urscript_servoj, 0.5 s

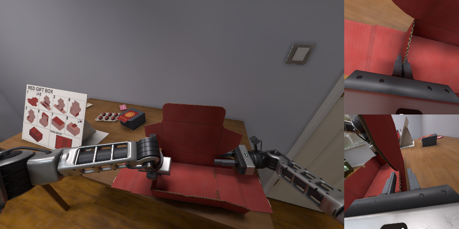R joints 26 45 -35 70 -39 71 -101, 473 -199 65, 17 98 -11, 98 -18 -2, 30. L joints 67 25 -88 105 -131 81 71, 442 38 28, 33 -7 -94, -19 -98 0, 3. Torso joints 380. Base. Head -2 32. Camera 128 -3 495, 85 -3 -53, -4 -100 0
servoj([0.4552, 0.7886, -0.6184, 1.2139, -0.6835, 1.2402, -1.7626]) # right
rq_move(184) # right
servoj([1.1611, 0.4417, -1.5384, 1.8286, -2.2868, 1.4051, 1.2375]) # left
rq_move(249) # left
set_torso([0.380])
set_base([0.000, 0.000, 0.0000])
set_head([-0.0388, 0.5624])

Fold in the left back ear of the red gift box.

servoj([0.4569, 0.7877, -0.6190, 1.2127, -0.6838, 1.2404, -1.7612]) # right
servoj([1.1535, 0.4191, -1.5352, 1.7518, -2.2366, 1.3874, 1.1877]) # left
rq_move(243) # left
set_base([0.000, 0.000, 0.0004])
